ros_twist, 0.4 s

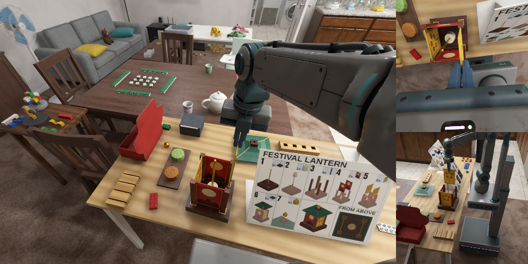R 357 135 363, -1 1 -100, -6 -100 -1, 2. Base. Camera 4 169 725, 70 16 -69, 23 -97 0

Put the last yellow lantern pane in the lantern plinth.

twist: {linear: {x: 0.000, y: 0.000, z: -0.040}, angular: {x: 0.00, y: 0.00, z: -0.02}}
gripper: {position: 0.000}
cmd_vel: {linear: {x: 0.000, y: 0.000}, angular: {z: 0.000}}
